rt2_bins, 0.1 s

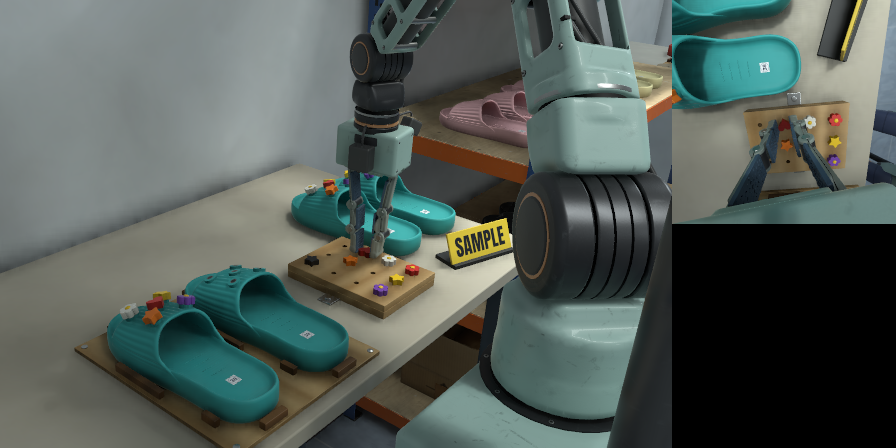R 441 -249 41, 1 0 -100, -98 -19 -1, 21. Base. Camera -152 570 535, 57 -71 -42, -77 -64 5

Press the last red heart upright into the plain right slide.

0 128 128 133 128 128 128 255 128 128 128
